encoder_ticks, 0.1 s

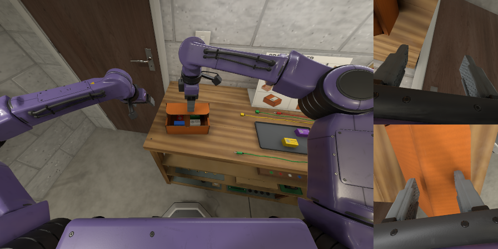R joints 119 16 75 82 -34 -103 4, 525 -16 192, 10 0 -100, -100 0 -10, 55. L joints 117 55 69 111 -78 -78 81, 576 209 144, 51 -5 -86, 1 100 -5, 80. Torso joints 709. Base. Head 0 52. Camera 124 1 558, 62 0 -79, 0 -100 0
3401,2231,2902,2981,1656,870,2097,55,3374,2672,2834,3306,1161,1165,2966,80,709,0,0,2048,2048,2641

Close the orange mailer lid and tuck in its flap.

3400,2231,2902,2981,1655,872,2096,55,3272,2531,2906,3013,1407,1182,2732,80,708,0,0,2048,2049,2639
